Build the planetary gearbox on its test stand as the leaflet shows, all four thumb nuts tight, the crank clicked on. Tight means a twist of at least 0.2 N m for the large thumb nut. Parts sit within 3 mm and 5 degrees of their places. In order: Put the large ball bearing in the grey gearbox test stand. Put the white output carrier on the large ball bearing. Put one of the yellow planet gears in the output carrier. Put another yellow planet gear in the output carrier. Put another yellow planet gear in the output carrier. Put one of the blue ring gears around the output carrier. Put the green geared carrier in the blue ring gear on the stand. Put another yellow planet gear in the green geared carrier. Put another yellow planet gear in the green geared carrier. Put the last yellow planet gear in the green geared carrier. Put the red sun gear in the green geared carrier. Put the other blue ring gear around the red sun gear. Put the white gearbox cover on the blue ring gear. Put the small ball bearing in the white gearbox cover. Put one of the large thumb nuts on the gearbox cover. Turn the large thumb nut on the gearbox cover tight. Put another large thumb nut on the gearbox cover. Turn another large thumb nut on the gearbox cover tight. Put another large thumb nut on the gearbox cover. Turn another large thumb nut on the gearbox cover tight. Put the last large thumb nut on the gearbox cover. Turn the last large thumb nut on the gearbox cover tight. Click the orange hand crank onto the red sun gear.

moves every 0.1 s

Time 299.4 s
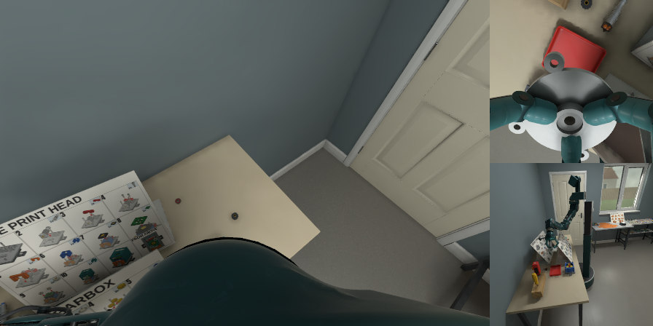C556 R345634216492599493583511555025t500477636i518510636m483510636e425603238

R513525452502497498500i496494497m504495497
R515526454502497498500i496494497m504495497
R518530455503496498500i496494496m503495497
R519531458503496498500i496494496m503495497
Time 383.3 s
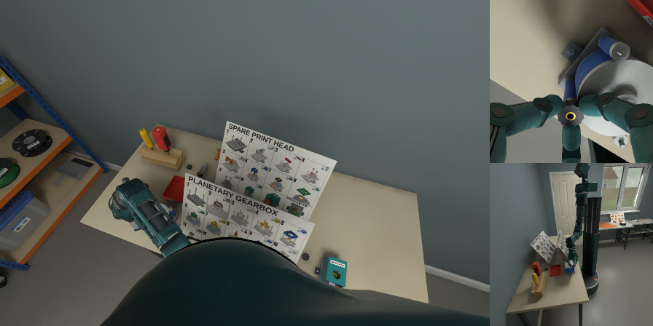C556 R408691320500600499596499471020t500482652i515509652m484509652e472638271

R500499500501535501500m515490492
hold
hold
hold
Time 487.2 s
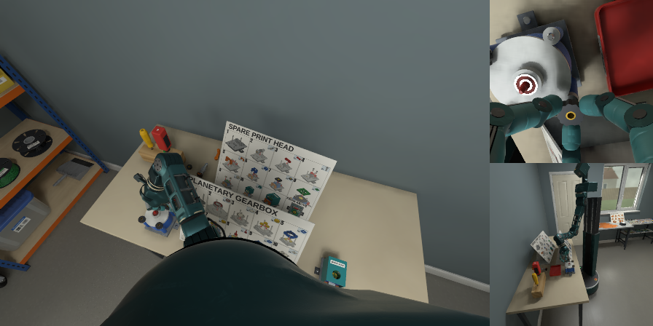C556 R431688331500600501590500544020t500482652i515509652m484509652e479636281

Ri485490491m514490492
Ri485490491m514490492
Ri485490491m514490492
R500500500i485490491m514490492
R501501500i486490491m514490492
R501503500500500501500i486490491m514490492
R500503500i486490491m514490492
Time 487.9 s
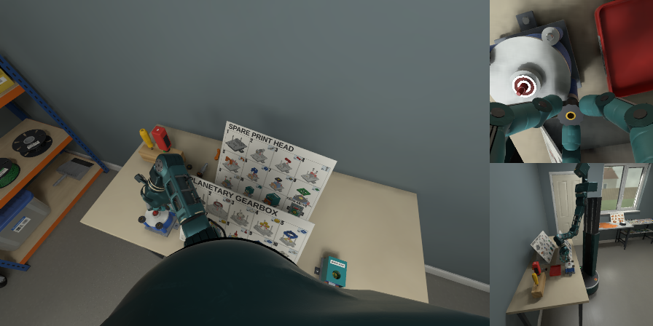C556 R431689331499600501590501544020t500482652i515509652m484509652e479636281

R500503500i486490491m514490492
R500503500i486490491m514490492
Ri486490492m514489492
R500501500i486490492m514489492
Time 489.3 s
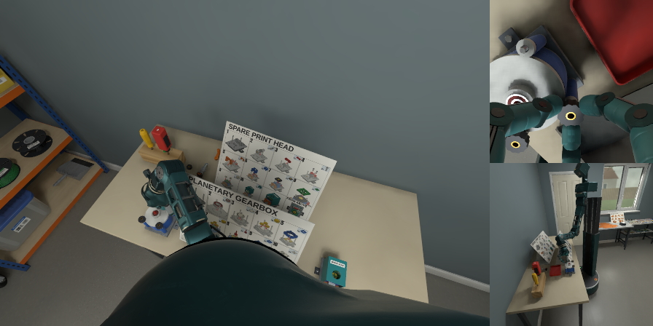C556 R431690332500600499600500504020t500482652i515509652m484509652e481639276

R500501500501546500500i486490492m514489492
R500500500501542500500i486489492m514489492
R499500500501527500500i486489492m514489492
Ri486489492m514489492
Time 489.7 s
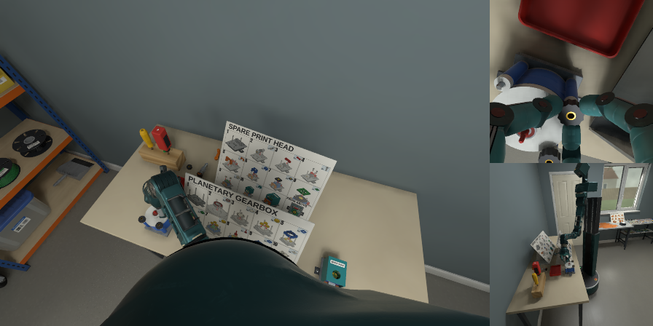C556 R431690332500600500587500451020t500482652i515509652m484509652e483642269

R499500500500502500500i486489492m514489492
Ri486489492m514489492
Ri486489492m514489492
Rt500509496i489492494m510491494
Rt500503499i496497498m504497498
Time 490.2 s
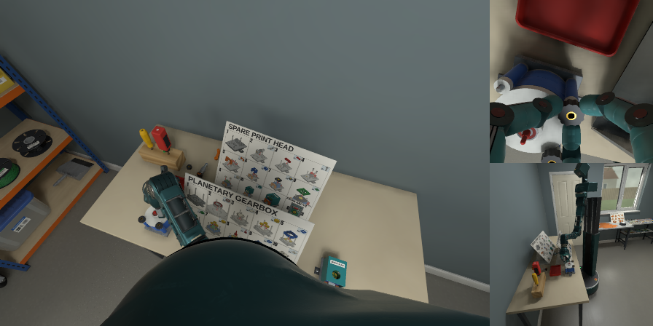C556 R431690332500600500586500449022t500481652i516509652m483510652e483642269

R500501501t500499500i501500500m499500500
Rt500499500
Rt500498500i501501500m499501500
Rt500498500i502501500m499501500
Rt500494500i506503500m495503500
R500500500t500488500i511506500m489506500
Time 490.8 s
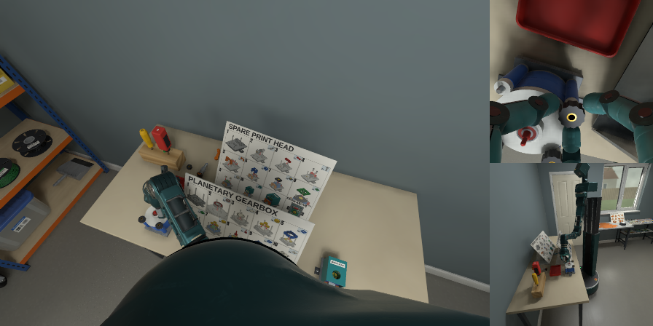C556 R431690332500600500586500449031t500476652i520512652m479512652e483642269

Rt500484500i514508500m486508500
Rt500482500i516509500m484509500
Rt500483500i515509500m485508500
hold
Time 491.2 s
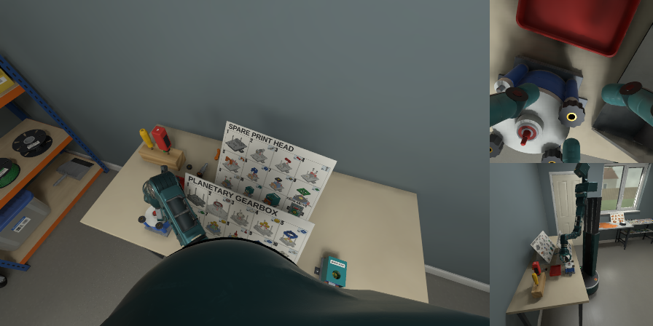C556 R431690332500600500586500449072t500455652i538522652m462522652e483642269

hold
hold
hold
R500500503500500498500
R499499506501500496500
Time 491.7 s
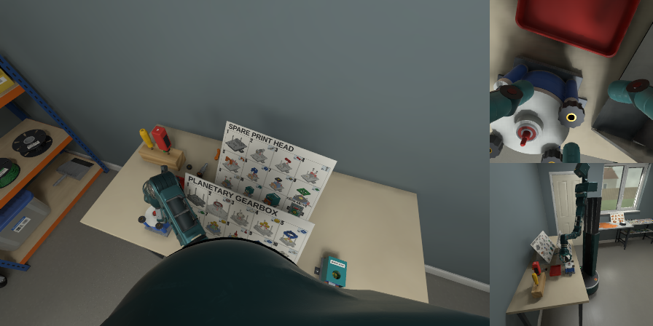C556 R431690332500600500586500449079t500452652i541524652m459524652e483642269

R498499509502500495500
R498499510502500494500
R499500510501500494500
R499499509501500495500
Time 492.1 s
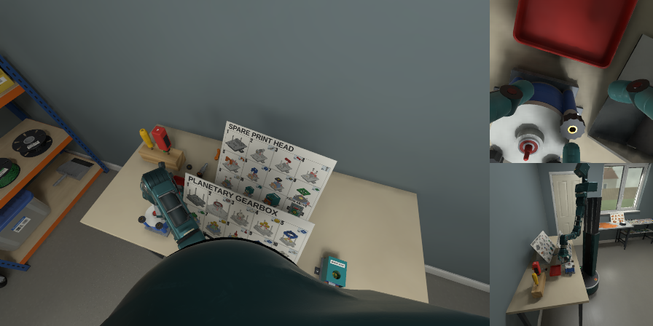C556 R430690336509600502586493449079t500452652i541524652m458524652e479640273

hold
hold
hold
R512500510
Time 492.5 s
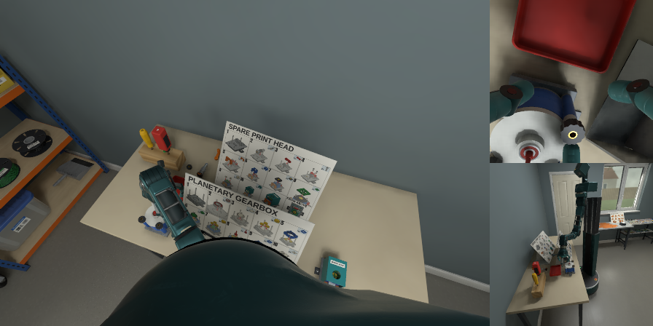C556 R430690337511599503586491449079t500452652i541524652m458524652e478639274

R520499518
R508499510
R488500498
R476500499m502499500
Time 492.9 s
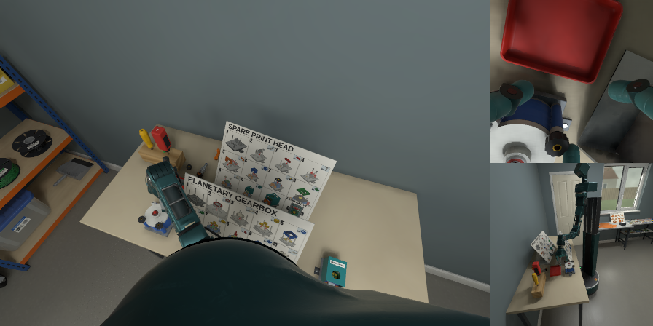C556 R433690340512599502586491449081t500452652i541524652m456526652e478638275

R472499509m503498500
R480499521m507496500
R494500528m510494499
R511500525m509495499
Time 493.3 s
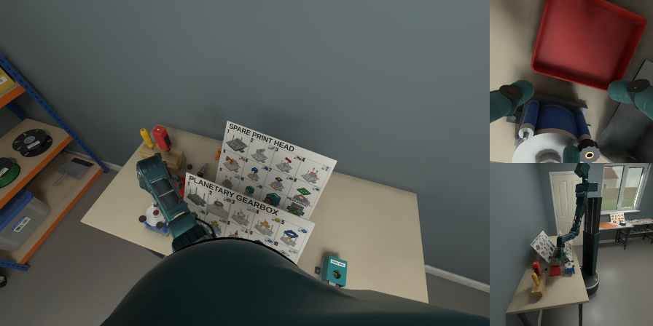C556 R427690347512599503586491449080t500452652i541524652m457525652e474633283

R522500516m504498500
R526499502m499501500
R523499489
R513500479m497502500
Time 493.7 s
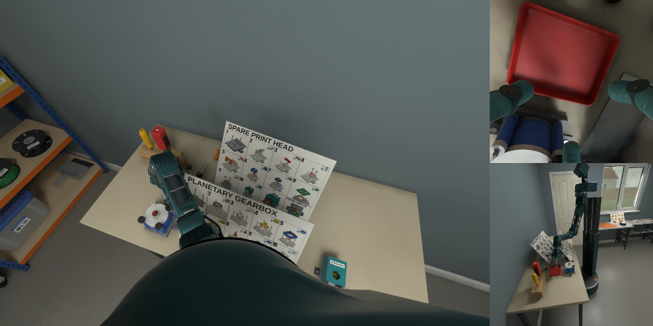C556 R435690349511599503586492449078t500452652i541524652m460523652e477635282

R502501475
R489501478
R481500486
R475499498
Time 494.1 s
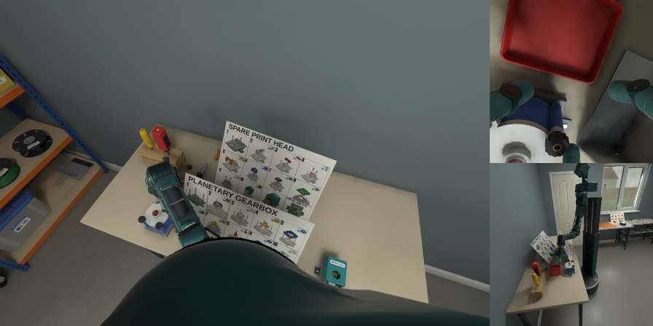C556 R433690340512599503586491450081t500452652i541524652m456525652e478638276

R473499510m502499500
R481499522m506497500
R494500528m508495500
R511500526m509495500
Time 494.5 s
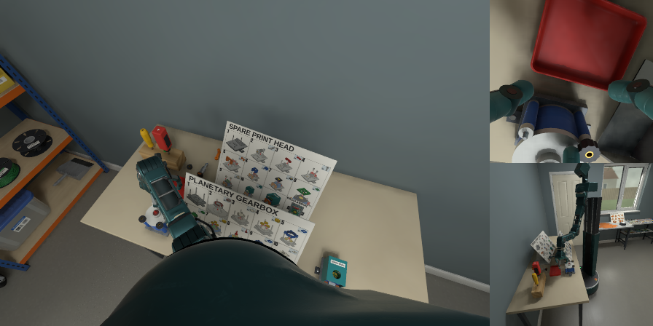C556 R427690347512599503586491449081t500452652i541524652m456525652e474634283

R522500517m505497500
R526499503m501500500
R523499490m498501500
R513500479
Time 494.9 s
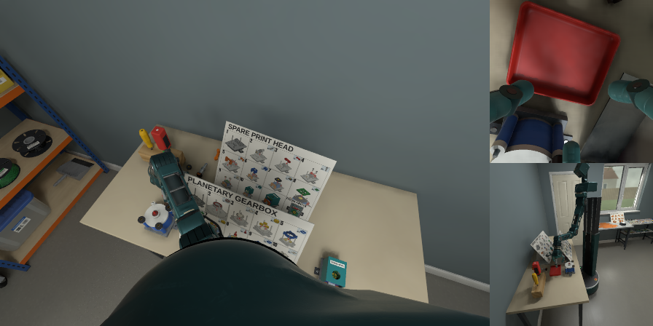C556 R435690349511599503586492449078t500452652i541524652m460523652e477635282

R503500475
R490501478
R480501486
R475500498
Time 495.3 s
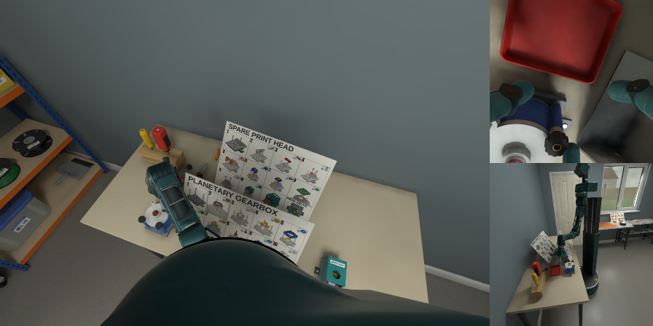C556 R433690340512599503586491450081t500452652i541524652m457525652e478638276

R473499511
R481499522m505497500
R494500528m508495499
R510500526m509495499
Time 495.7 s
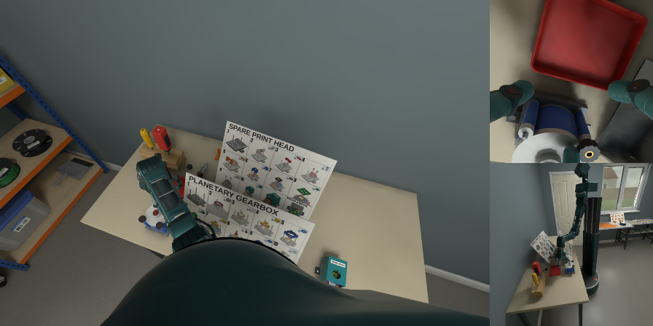C556 R427690347512599503586491449081t500452652i541524652m456525652e474634283

R522499518
R527499503m500500501
R524499490
R513500479
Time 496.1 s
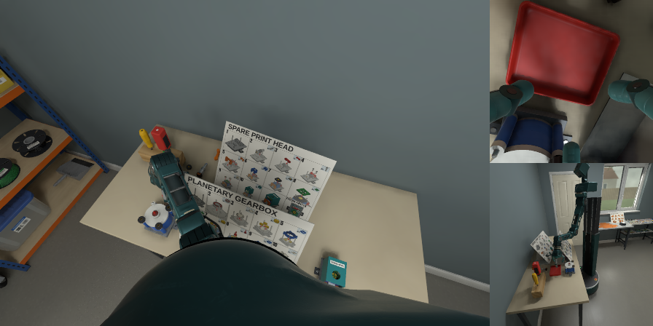C556 R434690350511599503586492449078t500452652i541524652m460523652e477635281

R502500475
R489501478
R482501485
R485500492500500500500
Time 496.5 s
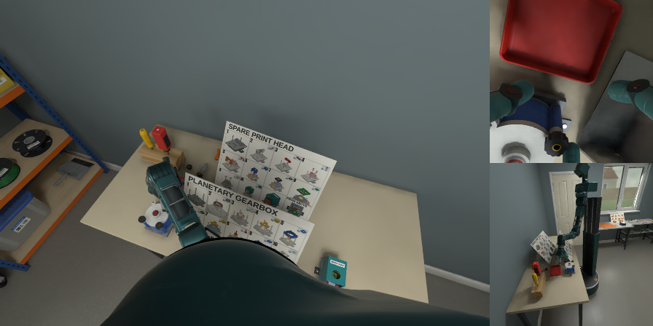C556 R433690340512599503586491450080t500452652i541524652m457525653e478639276

Rm501499499
hold
hold
Rm503498499
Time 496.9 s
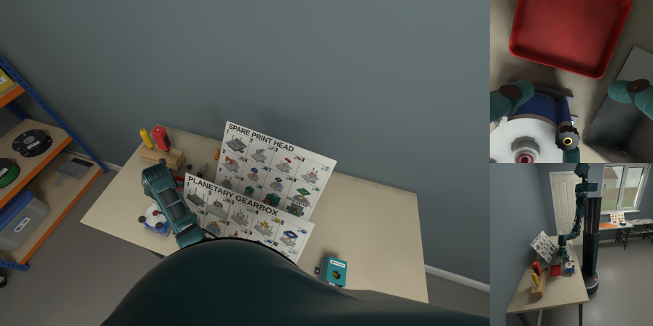C556 R432690339512599503586491450081t500452652i541524652m456526652e478639275

R497499503m504498499
R488499508
R481499514m505497500
R484499523m507496500
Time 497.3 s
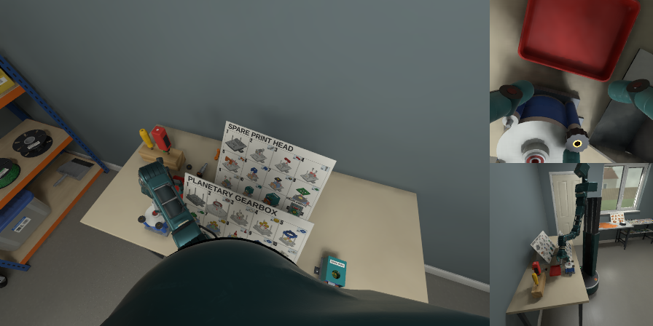C556 R427690342512599503586491450084t500452652i541524652m453527652e475636278

R496500529m510494500
R511500527m511494500
R522500517m505497500
R526499502m498501500
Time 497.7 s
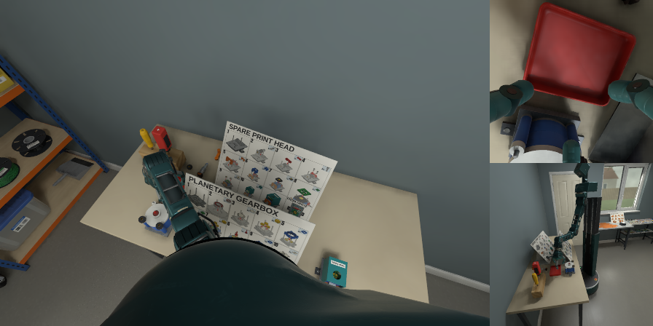C556 R430690350512599503586491449077t500452652i541524652m462522652e475633284

R523499488m496502500
R513500478
R502500475
R488500479
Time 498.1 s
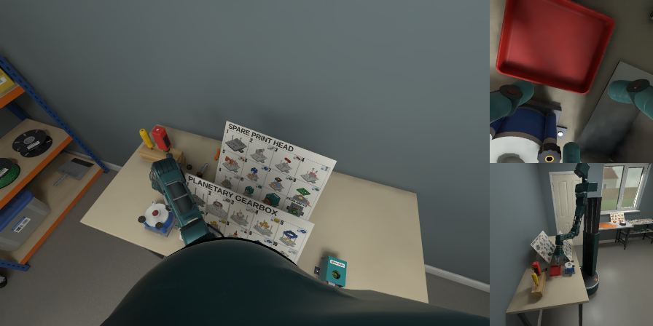C556 R436690344511599503586492449079t500452652i541524652m459524652e480638277

R479500487
R475500499
R474500512m502499500
R482500523m505497500
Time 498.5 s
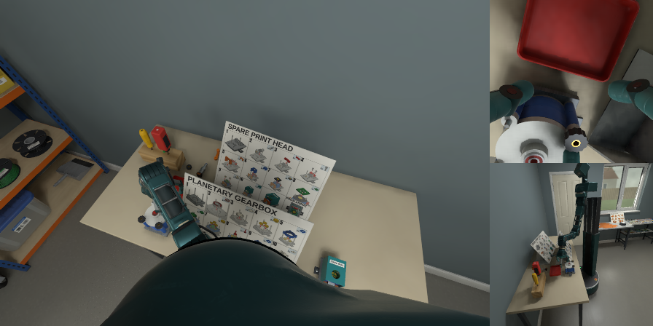C556 R427690342512599503586491450084t500452652i541524652m452528652e474636279

R495500529m508495500
R511499526m509495500
R523499516
R527499502m501500500
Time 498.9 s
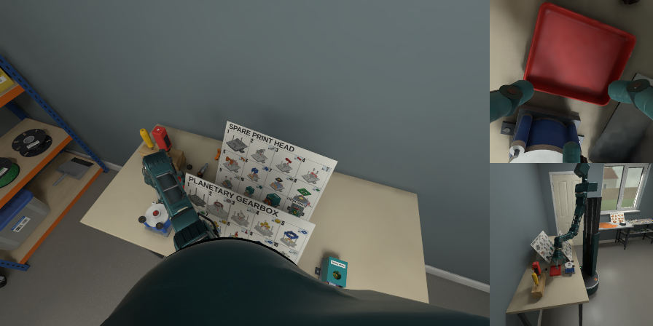C556 R430690350512599503586491449079t500452652i541524652m459524652e475633284

R523499489m499501500
R512500478m498501500
R501501475
R488501479
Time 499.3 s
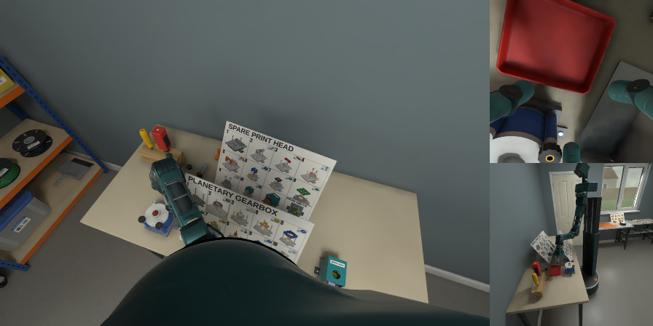C556 R436690344511599503586492449079t500452652i541524652m459524652e480638277

R480500487
R475500499
R474499512
R482499523m506497500
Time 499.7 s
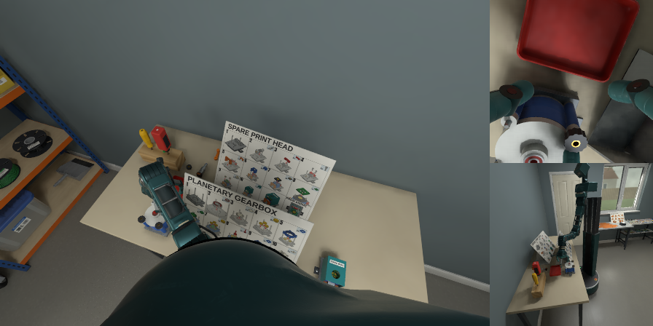C556 R427690342512599503586491450085t500452652i541524652m452528653e474636279

R495500529m509495499
R511500526m510494499
R522499516m505497499
R527499502m500500501
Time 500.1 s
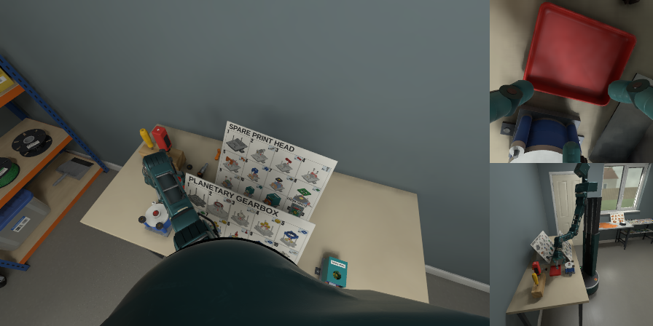C556 R430690350512599503586491449078t500452652i541524652m460523652e475633284

R523499489
R513500478m498501500
R501500475m499501500
R488501479
